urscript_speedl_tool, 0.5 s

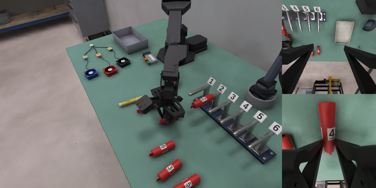R 40 550 445, -9 100 -5, 48 0 -88, 23. L 270 264 219, 0 100 -2, 45 -2 -89, 66. Camera 566, -6 68 73, 100 9 0

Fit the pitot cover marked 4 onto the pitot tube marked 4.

speedl(in_tool([-0.005, 0.010, -0.040, -0.03, 0.00, 0.01]), a=5) # right
rq_move(205) # right
speedl(in_tool([0.000, 0.000, 0.000, 0.00, 0.00, 0.00]), a=5) # left
rq_move(0) # left
